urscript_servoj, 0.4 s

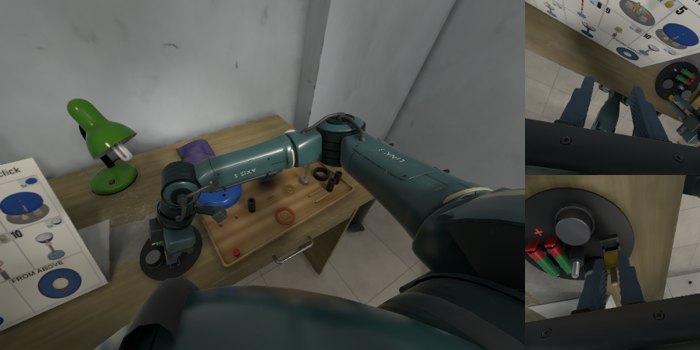R joints 77 14 -94 102 -100 64 -10, 363 90 54, -5 37 -93, -99 -13 0, 15. L joints 106 72 -78 108 104 -113 62, 382 360 301, 1 0 -100, 39 -92 1, 42. Torso joints 322. Base. Head -22 45. Camera 105 -30 502, 66 -26 -71, -37 -93 0
servoj([1.3445, 0.2449, -1.6458, 1.7726, -1.7444, 1.1150, -0.1774]) # right
rq_move(221) # right
servoj([1.8546, 1.2608, -1.3664, 1.8875, 1.8111, -1.9808, 1.0837]) # left
rq_move(158) # left
set_torso([0.322])
set_base([0.000, 0.000, 0.0000])
set_head([-0.3798, 0.7840])

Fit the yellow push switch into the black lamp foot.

servoj([1.3081, 0.2435, -1.6721, 1.7541, -1.7858, 1.0832, -0.1763]) # right
rq_move(255) # right
